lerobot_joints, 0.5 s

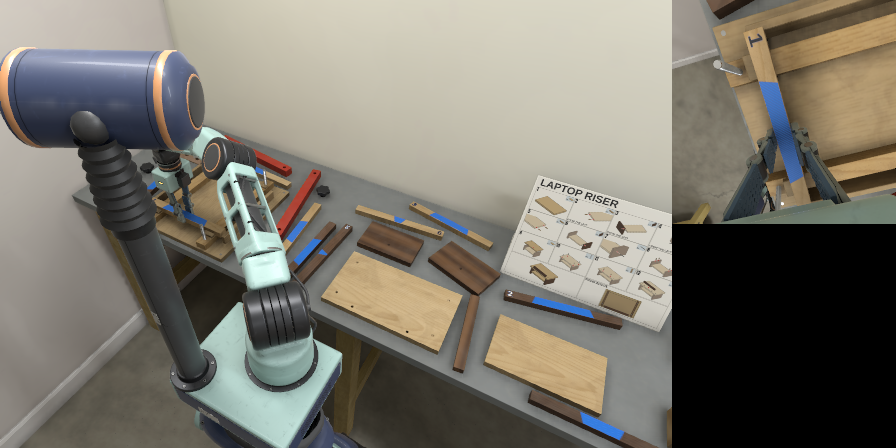R joints -47 68 38 51 -38 71 -13, 348 591 67, 1 0 -100, 100 0 1, 25. Torso joints 401. Base. Camera -330 -310 991, 64 34 -68, 48 -88 2
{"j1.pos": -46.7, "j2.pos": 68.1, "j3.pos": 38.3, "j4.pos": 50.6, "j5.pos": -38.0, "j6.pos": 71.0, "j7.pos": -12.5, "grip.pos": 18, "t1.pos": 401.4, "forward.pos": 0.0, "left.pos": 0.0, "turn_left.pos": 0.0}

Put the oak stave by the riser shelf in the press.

{"j1.pos": -46.4, "j2.pos": 68.5, "j3.pos": 39.2, "j4.pos": 50.6, "j5.pos": -38.8, "j6.pos": 71.2, "j7.pos": -12.0, "grip.pos": 29, "t1.pos": 401.1, "forward.pos": -0.1, "left.pos": -0.1, "turn_left.pos": 0.0}
